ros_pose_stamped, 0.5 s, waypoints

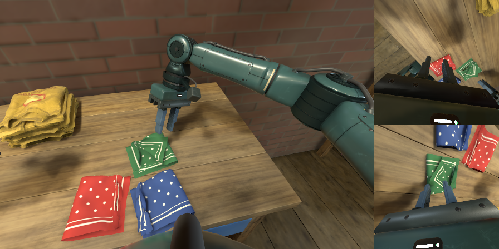R 462 65 901, -27 26 -93, -64 67 37, 31. L 281 348 1000, 8 -5 -100, 83 -54 9, 29. Base. Head 0 42. Camera 113 0 1227, 74 0 -67, 0 -100 0
right_pose: {position: {x: 0.4622, y: 0.0645, z: 0.9007}, orientation: {x: 0.369, y: -0.910, z: -0.175, w: 0.076}}
right_gripper: {position: 0.0307}
left_pose: {position: {x: 0.2808, y: 0.3477, z: 1.0003}, orientation: {x: 0.879, y: 0.475, z: 0.021, w: 0.040}}
left_gripper: {position: 0.0285}
base: {forward: 0.0000, left: 0.0000, turn_left: 0.000}
head: {pan: 0.001, tilt: 0.733}

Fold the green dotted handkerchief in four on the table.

right_pose: {position: {x: 0.4633, y: 0.0644, z: 0.8878}, orientation: {x: 0.369, y: -0.910, z: -0.175, w: 0.076}}
right_gripper: {position: 0.0367}
left_pose: {position: {x: 0.2811, y: 0.3475, z: 1.0004}, orientation: {x: 0.879, y: 0.475, z: 0.020, w: 0.040}}
head: {pan: 0.001, tilt: 0.736}
